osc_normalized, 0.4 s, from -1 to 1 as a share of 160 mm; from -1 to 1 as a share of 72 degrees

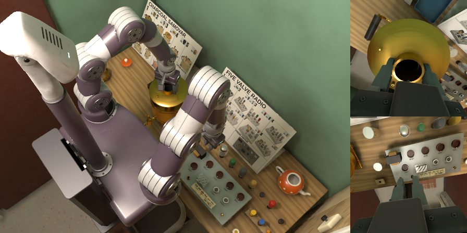R 329 -141 280, -1 0 -100, 0 -100 0, 18. L 368 173 279, 1 0 -100, 44 -90 0, 58. Base. Camera -80 -465 1483, 28 37 -88, 78 -62 -2

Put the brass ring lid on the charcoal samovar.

[0.000, 0.000, 0.000, 0.000, 0.000, 0.000, 0.62, 0.004, 0.000, -0.060, 0.000, 0.000, 0.000, -0.03, 0.000, 0.000, 0.000]
